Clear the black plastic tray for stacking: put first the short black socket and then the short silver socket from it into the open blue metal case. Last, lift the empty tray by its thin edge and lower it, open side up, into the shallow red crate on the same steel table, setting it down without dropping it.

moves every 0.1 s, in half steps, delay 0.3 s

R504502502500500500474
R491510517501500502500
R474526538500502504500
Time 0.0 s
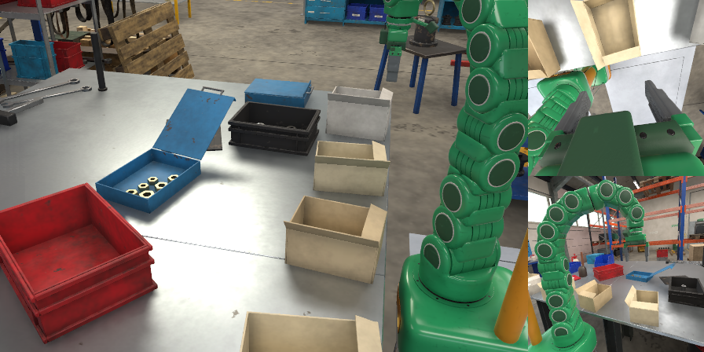C529 R594608579500600499524501597094e614535515

R460540558500502504500
R449550571501502506500
R444554579503504510500
R444554579504504511500
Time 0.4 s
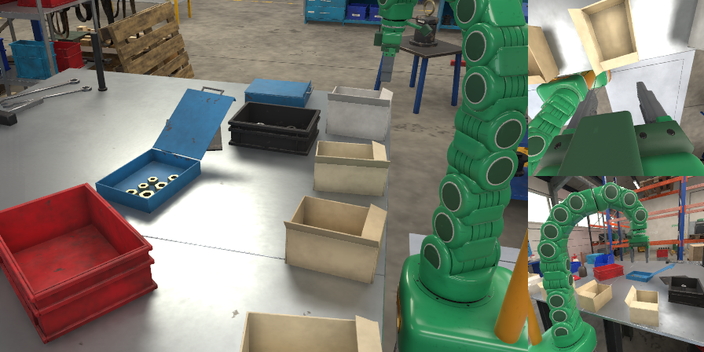C529 R590611584499600500525501597068e613536519

R443556577504504511500
R441554578505504513500
R442554580505504513500
R442554580505506513500
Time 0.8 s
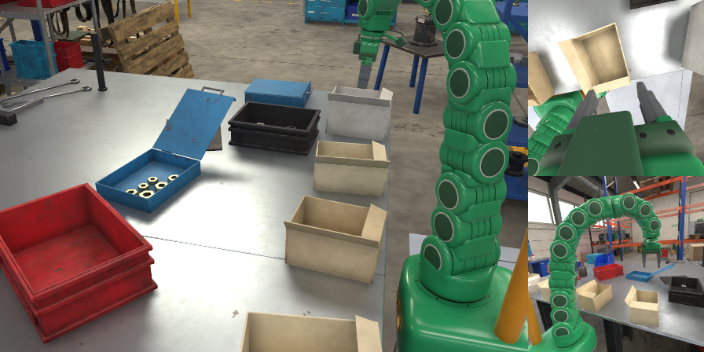C529 R579621599494600500527501596068e606543536

R440554581508506514500
R440556581508506514500
R442554580506504515500
R440554581506504515500
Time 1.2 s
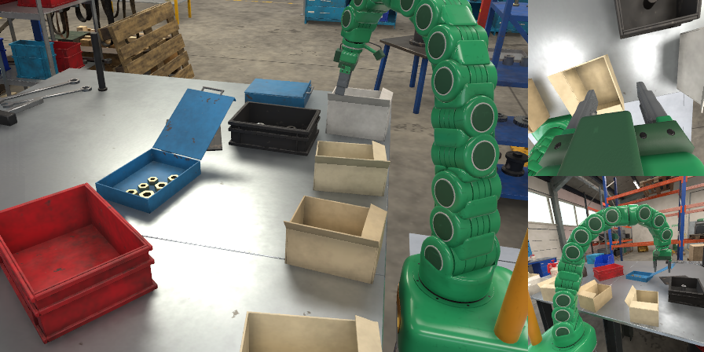C529 R564633618485599504530501595068e601551552

R440552581508506514500
R442558580507506512500
R445560576507504512500
R445562576507504512500
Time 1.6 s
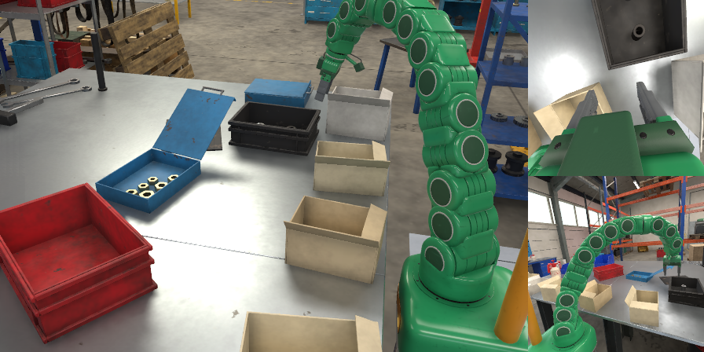C529 R550644635475597508534501594068e595562567

R447566572507506512500
R455576566506506510500
R460576555506504510500
R469576543505502509500
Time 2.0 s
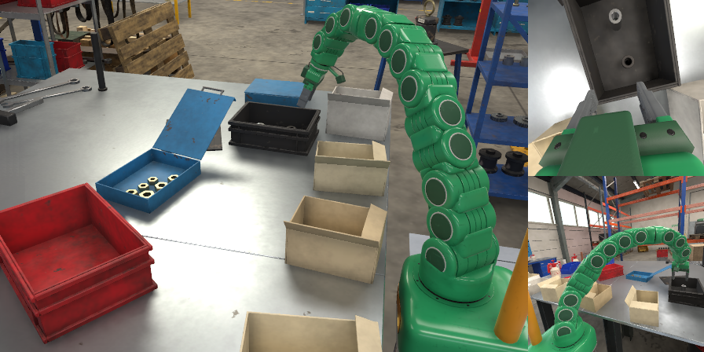C529 R539655650469594511536500593068e588576582

R482572529503502505500
R491562517
R496544509504502502500
R499520503
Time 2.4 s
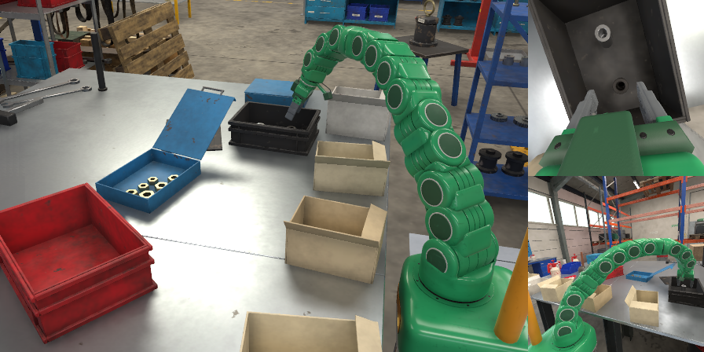C529 R530673662464592514539501592068e582590592

hold
R503502501
hold
hold
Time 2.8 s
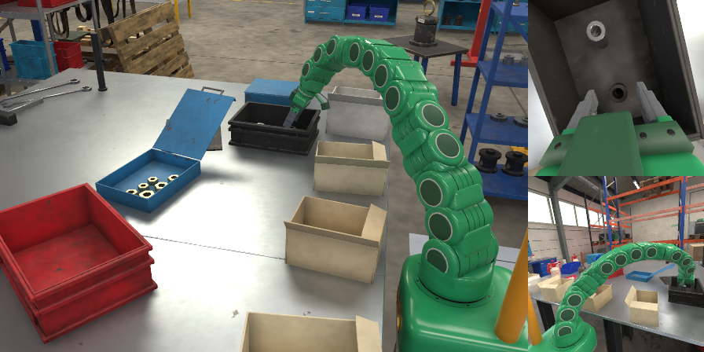C529 R529681664463591516539500592068e581596595

hold
R505504504
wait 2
R503504501
R501524502
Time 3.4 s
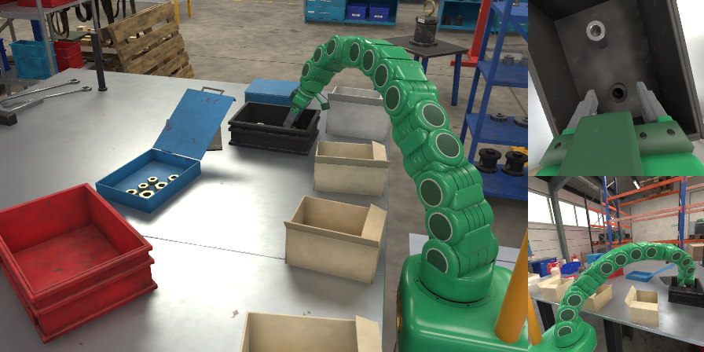C529 R529681664463591516540500592068e581596595

R500544504
R500546504
R503538501
R503522498
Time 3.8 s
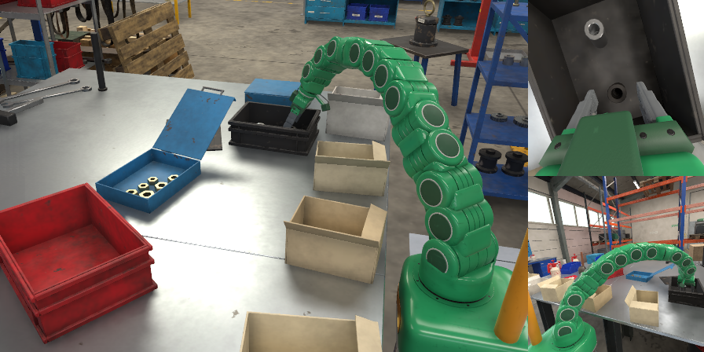C529 R529683664463591516540500592068e581597595

hold
hold
hold
R502478503
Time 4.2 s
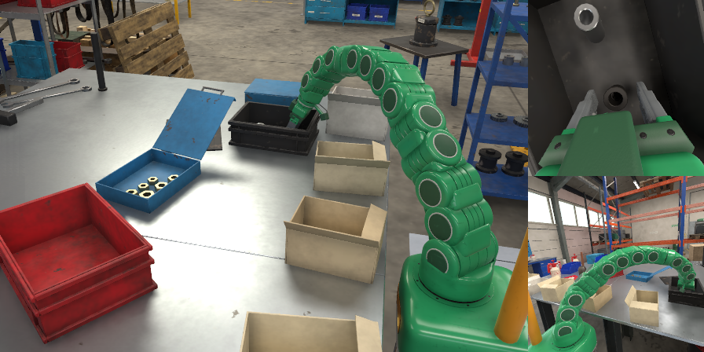C529 R529691664463591516539500592068e580601597

R502458503
R503456501
R503464501
R503478501
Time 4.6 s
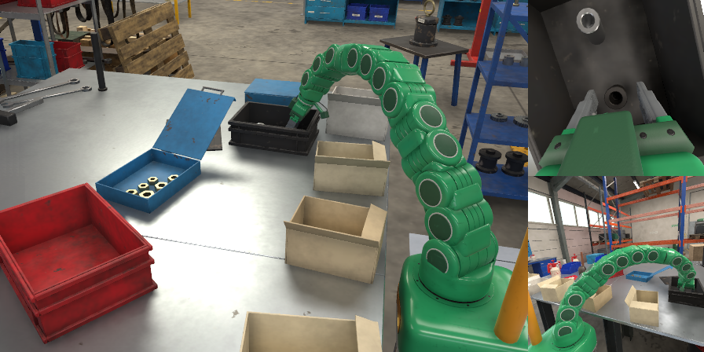C529 R529689664463591517540500592068e580600596

hold
R502502503
hold
hold
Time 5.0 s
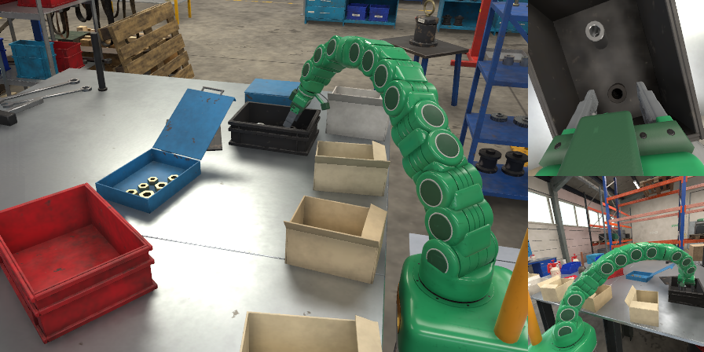C529 R529681664463591517540500592068e581596595

hold
R503524501
R503546501
R503548501
R503538501
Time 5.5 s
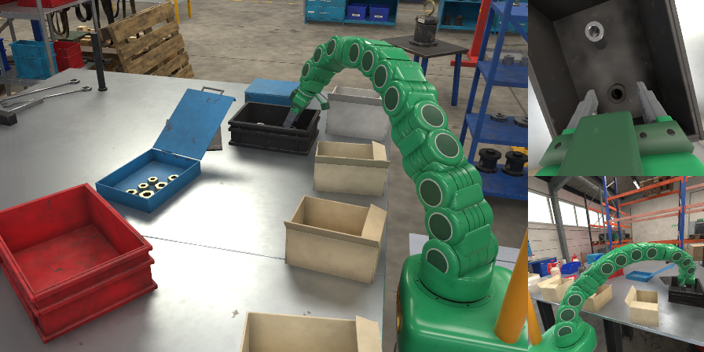C529 R529681664463591516540500592068e581596595

R502522499
R502508499
hold
hold
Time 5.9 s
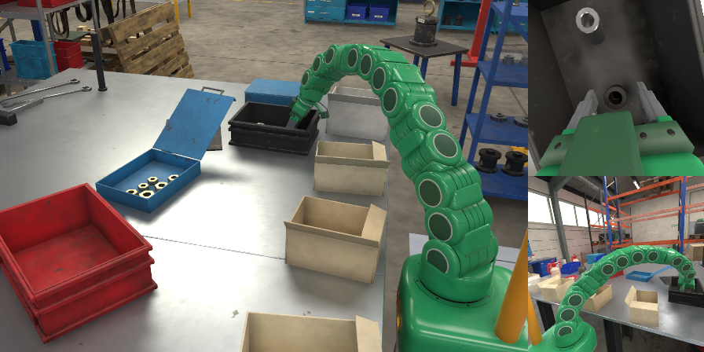C529 R529689664463591517540500592068e580601597

R503480501
R503460501
R503454501
R503462501
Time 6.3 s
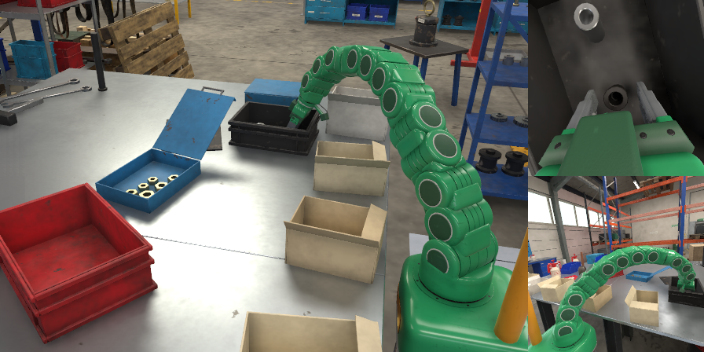C529 R529691664463591516540500592068e580601597

R502480503
R502494503
hold
hold
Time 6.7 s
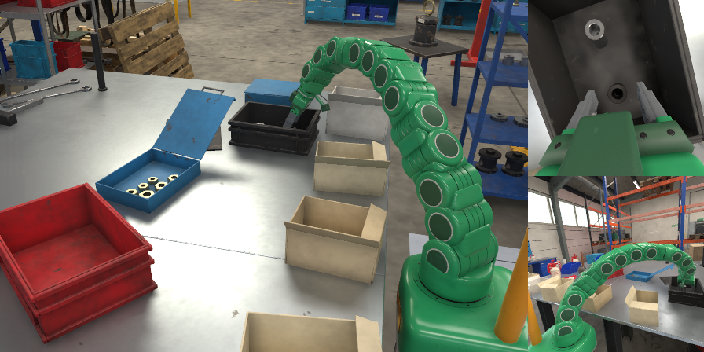C529 R529681664463591517540500592068e581596595

R502526503
R502548503
R501550502
R503536501
R502522499
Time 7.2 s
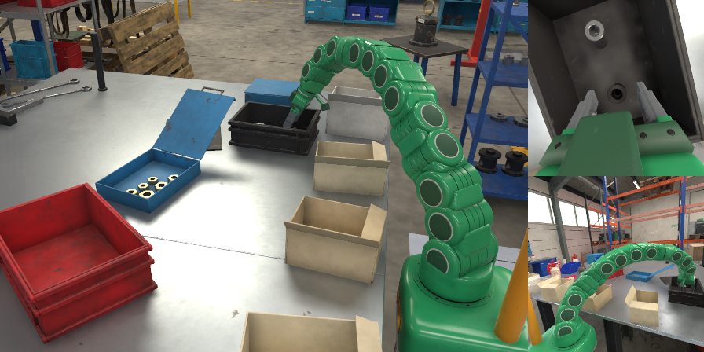C529 R529683664463591516540500592068e581597595

R502508499
hold
hold
R503480501
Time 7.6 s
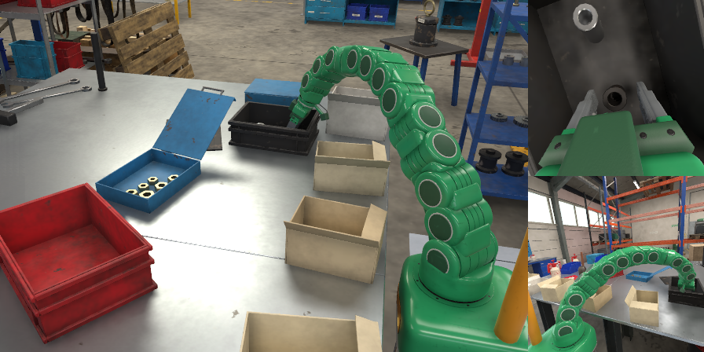C529 R529691664463591516540500592068e580602597

R503460501
R503454501
R503462501
R502478503
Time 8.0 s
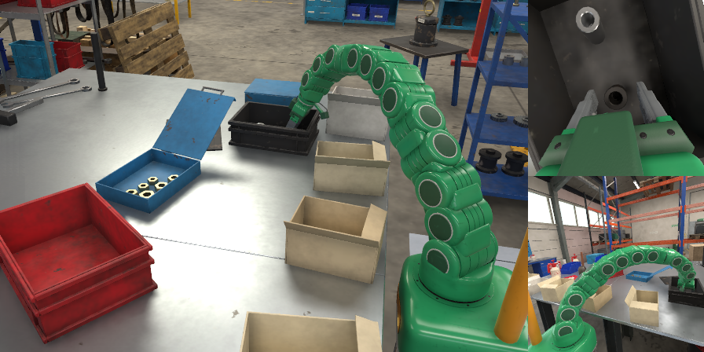C529 R529688664463591517540499592068e580601596

hold
hold
hold
R503524501
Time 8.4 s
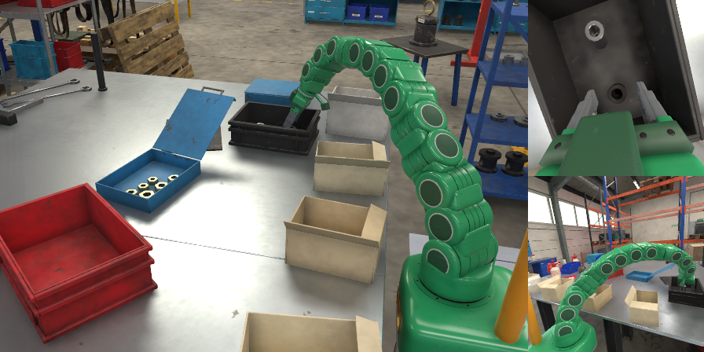C529 R529681664463591516540500592068e581596595

R503546501
R503548501
R503536501
R503520501
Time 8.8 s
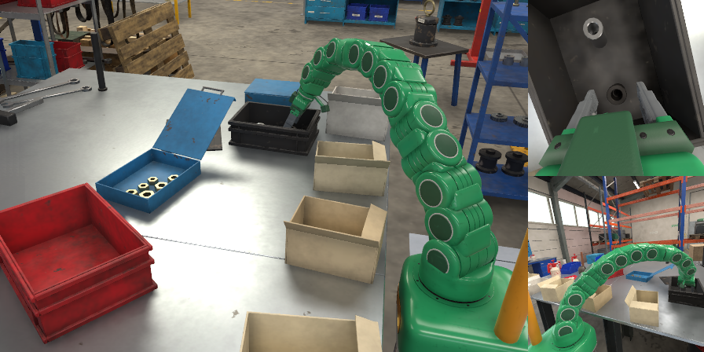C529 R529685664463591516540500592068e581597595

hold
hold
hold
R503480501
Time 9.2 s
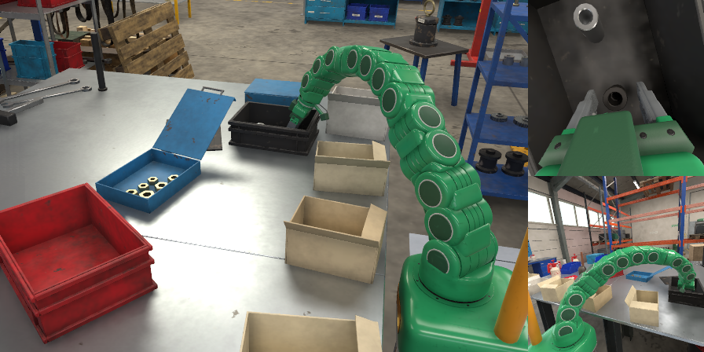C529 R529691664463591516540500592068e580602597

R503460501
R503456501
R501464502
R501478502
hold
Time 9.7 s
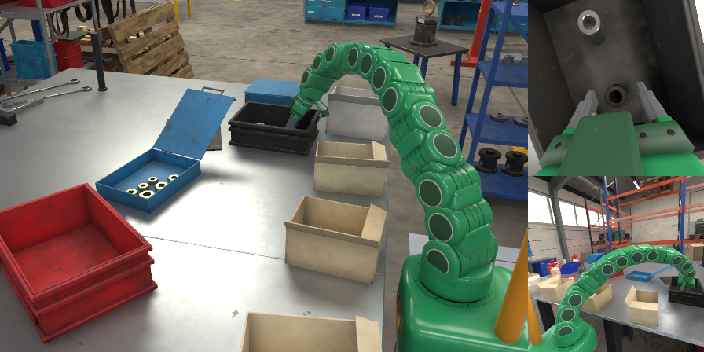C529 R529686664463591517540500592068e581599596

hold
hold
R502524503
R502546503
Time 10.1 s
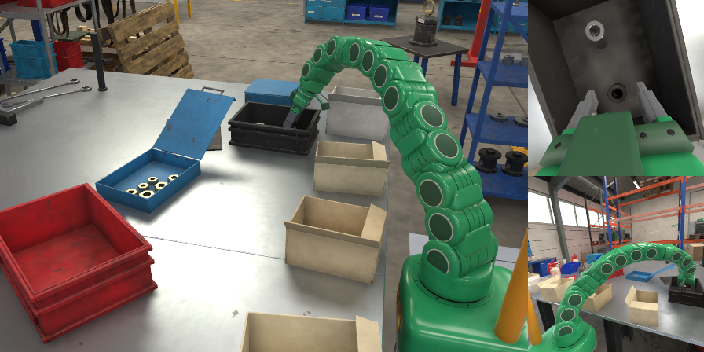C529 R529681664463591516540500592068e581596595

R502550503
R503538501
R502522499
hold
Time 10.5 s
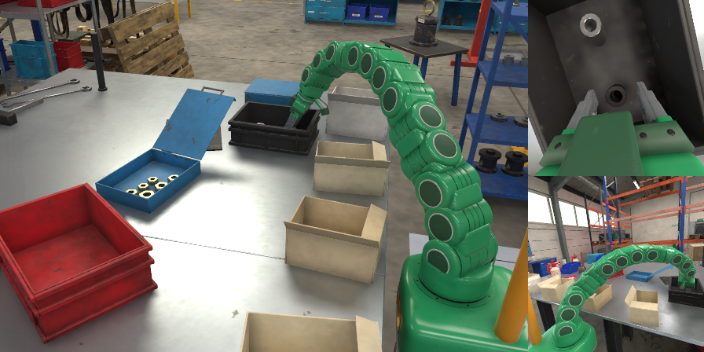C529 R529687664463591516540500592068e580599596

hold
hold
R503480501
R503460501
R503454501
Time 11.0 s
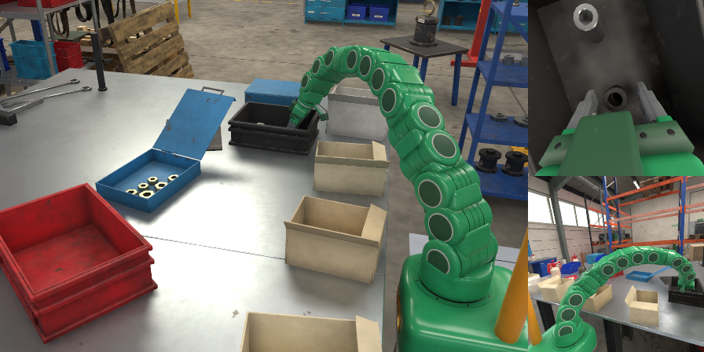C529 R528691664463591517540500592068e580602597

R504462502
R502478503
hold
hold
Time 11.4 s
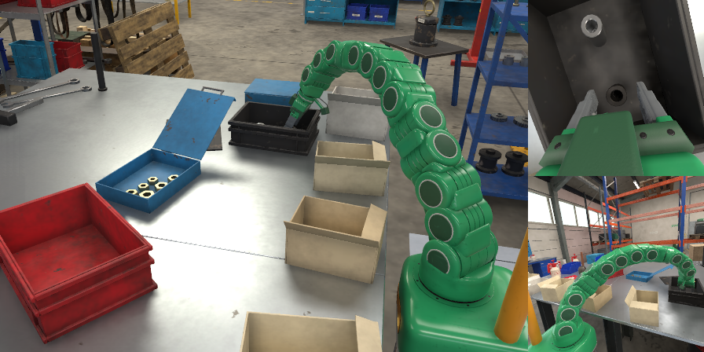C529 R529684664463591516540500592068e581598595

hold
R503524501
R503546501
R504550502
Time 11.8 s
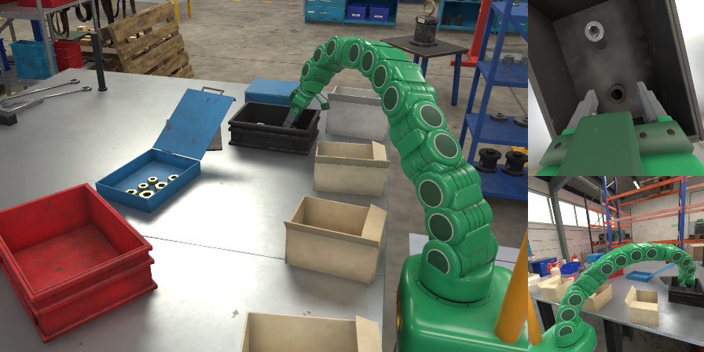C529 R529681664463591516540500592068e581597595

R504538502
R502522499
R502506499
hold
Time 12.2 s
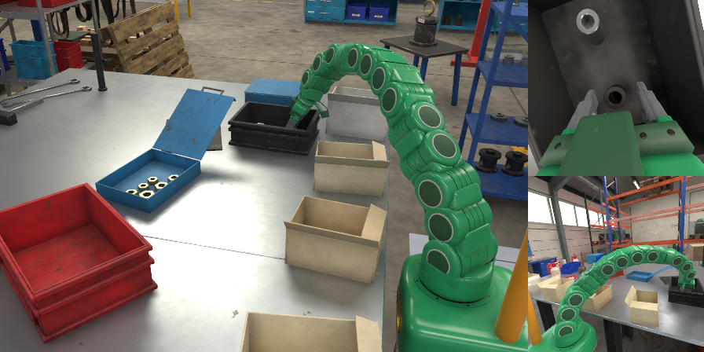C529 R529690665463591516539500592068e580601596

hold
R503502501498500501460
R503502501498500501460
R503502501500500500460
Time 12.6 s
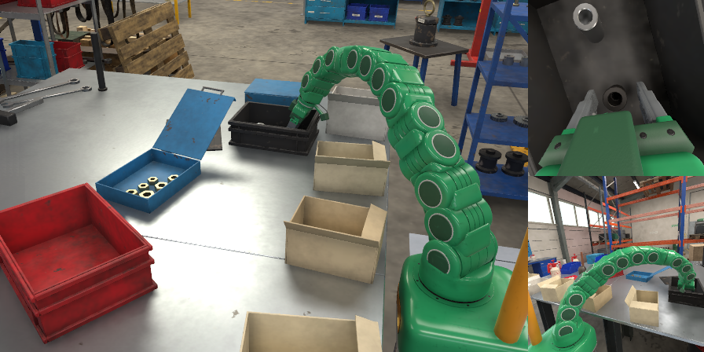C529 R529691664463591517539500592068e580602597

R503500501500500500460
R503500501500500500463
hold
R501494502
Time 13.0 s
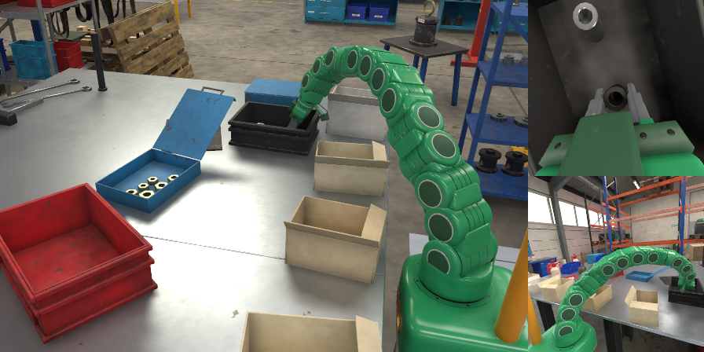C529 R529691664463591516539500592036e580602597

R501466502
R503434501
R500408500500504500500
R492396498501508502500
R475398485499514503500
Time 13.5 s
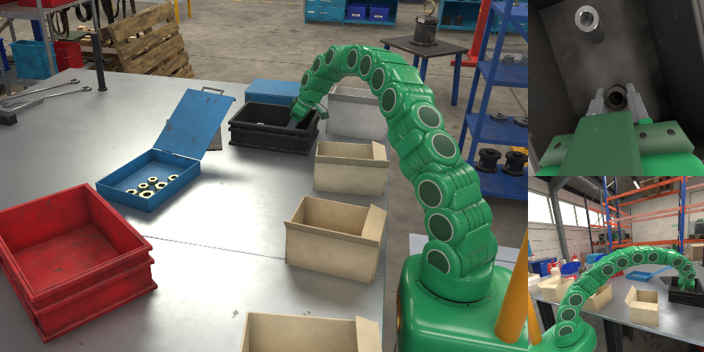C529 R529688664463591516540500592036e580600596

R456410472498518501500
R438428457498522501500
R426448448499524503500
R419468443499526503500
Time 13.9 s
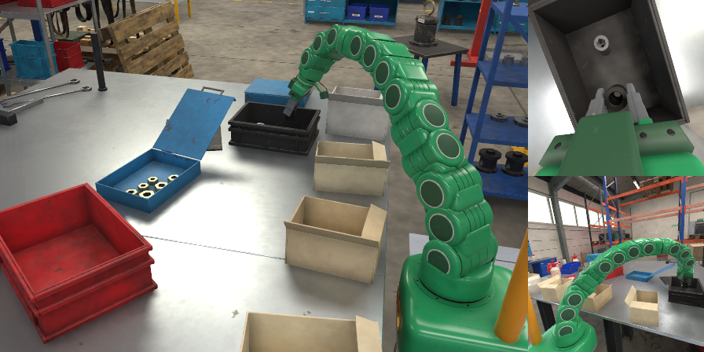C529 R527670663463591518544500590036e580589590

R417480444499528503500
R412488440498528504500
R413494437499528505500
R414496439500530504500
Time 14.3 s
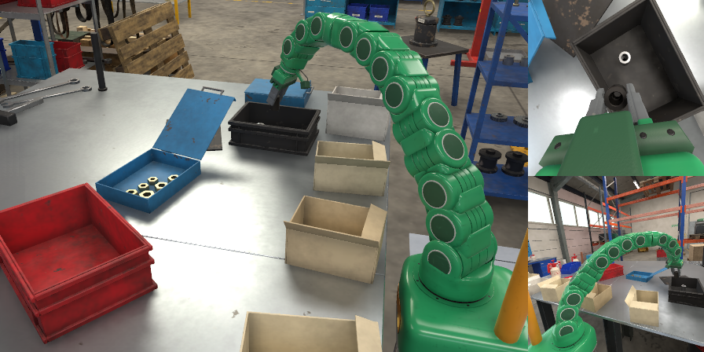C529 R510655651467591524561501579036e569580578

R415498441499532503500e418516441
R415500441499532503500e421526447
R400510426498540504500e406540437
R377520407498550504500e380554424
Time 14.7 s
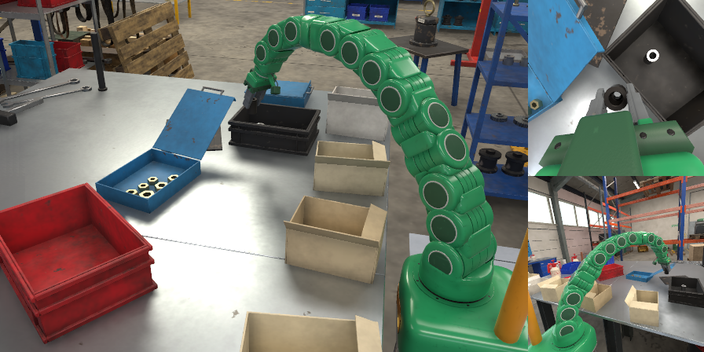C529 R490654638471590531577503563036e553578565

R363524395499556503500e368566419
R356524387499560503500e365578426
R366514397502552503500e383586445
R369540389498548504500
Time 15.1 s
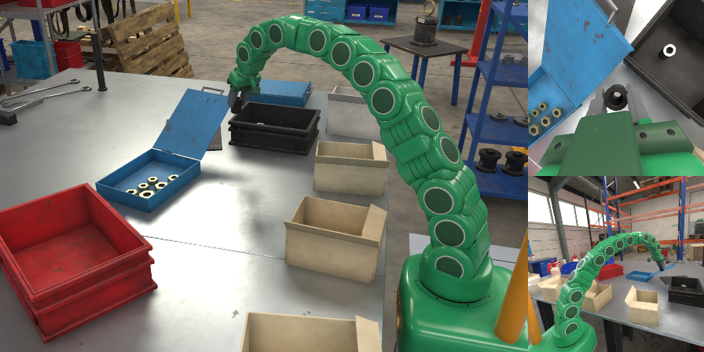C529 R478651631472590534584505554036e545579560

R355580362494544501500
R355596353492540502500e378652465
R367604358490534503500e381648463
R392584382493526504500e395618459
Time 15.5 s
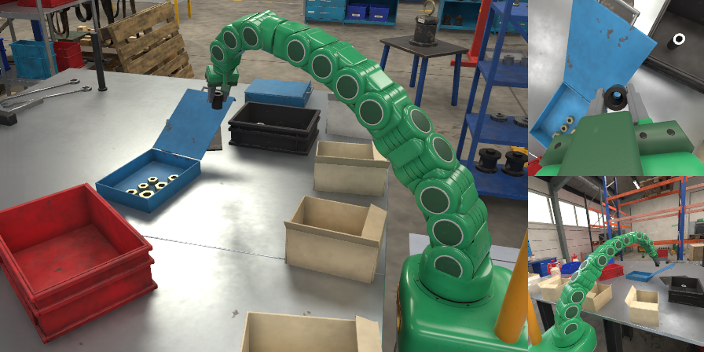C529 R465644625479588542594506534036e530581552

R425560426496520505500e413586462
R453556463499516503500
R465564476502512503500
R479564484501508502500
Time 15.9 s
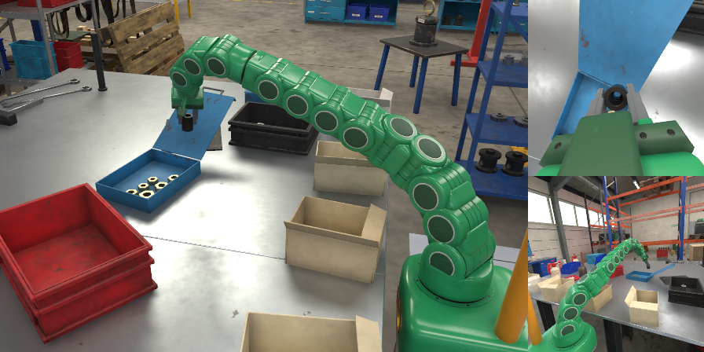C529 R440657603489589544599507510036e510603544

R492548493
R499526498499500498500
hold
R503500501500500500500
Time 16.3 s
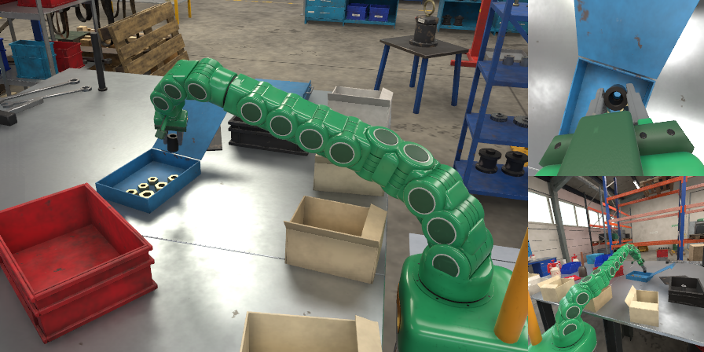C529 R432670596492589545600509501036e501614540

hold
R502506499
R500526496498500497500
R498544492496500493500
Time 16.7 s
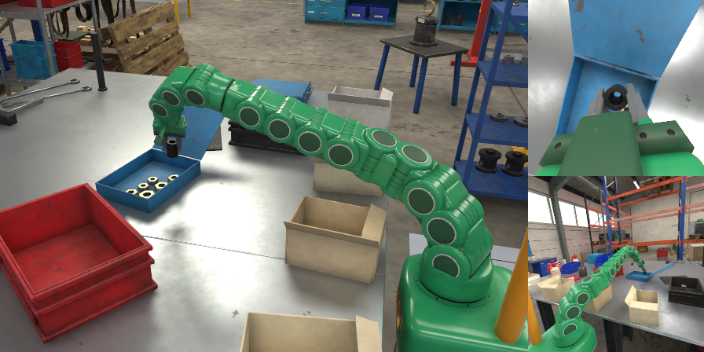C529 R431674596493589545600508500036e500616540

R498552492495500491500
R502548496495500491500e471550498
R506546499496500493500e477530492
R503536498
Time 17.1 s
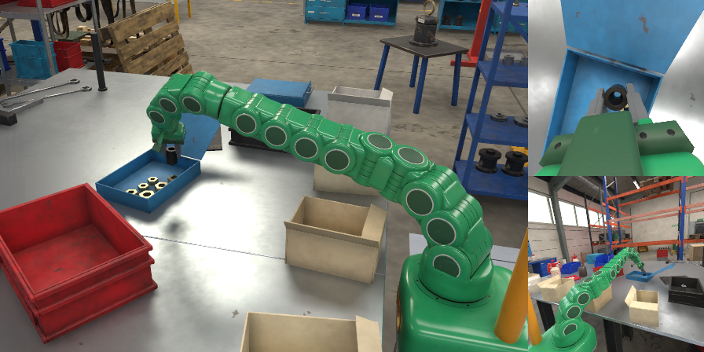C529 R430681595496590543600504500036e497621540

R503528498
R502518499500500500500
R503508501
hold
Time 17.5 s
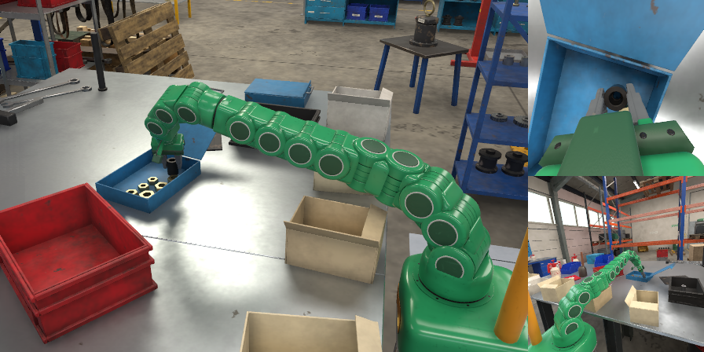C529 R431690594500591541600500500036e494627539

hold
R503504501498500501529
hold
R504502502500500500500
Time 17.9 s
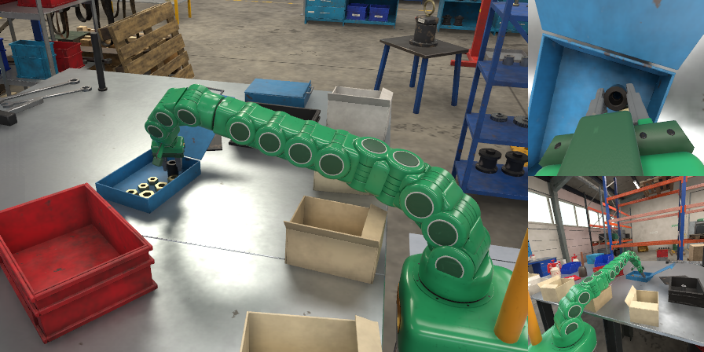C529 R430691594500591541600500500036e494627539

R503500501
hold
hold
hold
